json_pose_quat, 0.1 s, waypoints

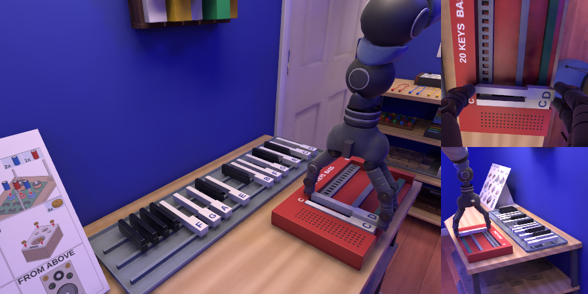R 630 -176 64, 0 0 -100, -100 -6 0, 139, tips 0 -81 177, 15 80 179, -15 81 179. Base. Camera 442 356 438, 66 -61 -43, -69 -72 -3
{"arm": {"position": [0.630, -0.176, 0.064], "rotation": [0.001, -0.728, 0.686, 0.001], "gripper": 0.139, "thumb": [0.000, -0.081, 0.177], "index": [0.015, 0.080, 0.179], "middle": [-0.015, 0.081, 0.179]}, "base": [0.000, 0.000, 0.000]}

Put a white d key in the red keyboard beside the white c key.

{"arm": {"position": [0.630, -0.176, 0.061], "rotation": [0.002, -0.728, 0.686, -0.002], "gripper": 0.124, "thumb": [0.000, -0.072, 0.179], "index": [0.015, 0.073, 0.180], "middle": [-0.015, 0.074, 0.180]}}
